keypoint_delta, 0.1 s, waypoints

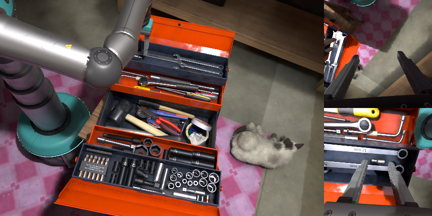R -22 696 595, -1 100 0, -98 -1 18, 42. L -123 455 807, 0 100 0, -35 0 94, 80. Camera 897, 8 88 47, 100 -9 0

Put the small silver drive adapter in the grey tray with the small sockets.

R500529506 L500500500
